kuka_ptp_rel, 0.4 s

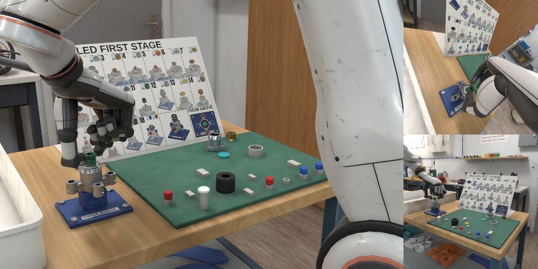R joints -18 12 105 -62 72 79, 621 47 99, 1 0 -100, 50 -87 0, 17, tips 24 39 154, 24 94 156, 9 62 105, -14 58 89, -31 57 81. Torso joints 448. Base. Camera -97 340 406, 75 -57 -32, -61 -79 0

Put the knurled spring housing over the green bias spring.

PTP_REL {A1 0.23, A2 -2.94, A3 -0.99, A4 0.16, A5 3.47, A6 -4.31}
GRIP(17.0)
SET_thumb({thumb_x -0.1, thumb_y -0.4, thumb_z 1.0})
SET_ring({ring_x 0.0, ring_y -0.1, ring_z 3.0})
SET_little({little_x -0.4, little_y -1.1, little_z 2.4})
